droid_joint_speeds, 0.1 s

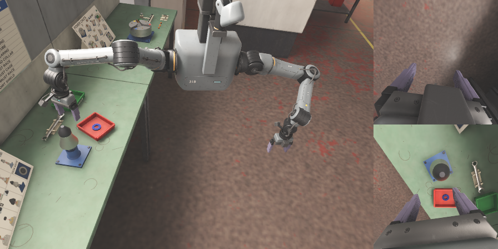R joints 127 17 93 96 70 33 -1, 272 -670 1192, 0 0 -100, -46 -89 0, 80. L joints -10 81 -11 119 -75 -18 116, 298 444 917, 0 0 -100, 0 -100 0, 94. Torso joints 498. Base. Camera 1147 -259 2043, -68 12 -72, 9 99 8

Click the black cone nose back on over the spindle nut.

[0.00, 0.00, 0.00, 0.00, 0.00, 0.00, 0.00, 0.15, 0.00, 0.00, 0.00, 0.00, 0.00, 0.00, 0.00, 0.00, 0.000, 0.000, 0.000, 0.00]
